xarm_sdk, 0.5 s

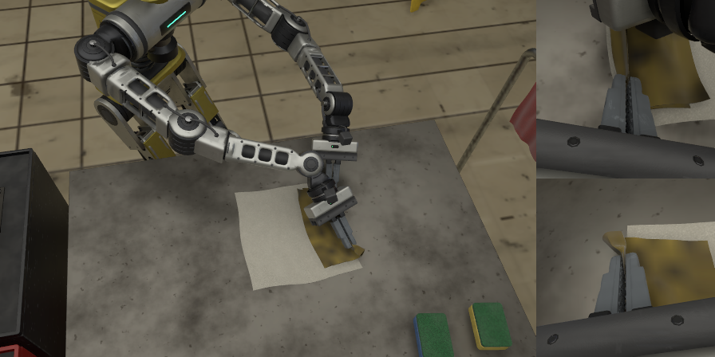R 767 -197 898, 78 -31 -54, -39 -92 -4, 4. L 658 -91 898, 39 -64 -67, -87 -49 -4, 3. Camera 886 -750 1986, -29 46 -84, 83 56 2
right.set_servo_cartesian([767.4, -196.9, 898.1, -175.7, -57.0, -26.7])
right.set_gripper_position(28)
left.set_servo_cartesian([657.8, -91.2, 898.5, -176.8, -48.1, -62.9])
left.set_gripper_position(25)

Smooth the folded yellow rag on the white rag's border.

right.set_servo_cartesian([766.8, -199.7, 921.2, -177.1, -57.1, -25.5])
right.set_gripper_position(42)
left.set_servo_cartesian([656.2, -92.0, 919.2, -177.4, -47.8, -61.9])
left.set_gripper_position(39)
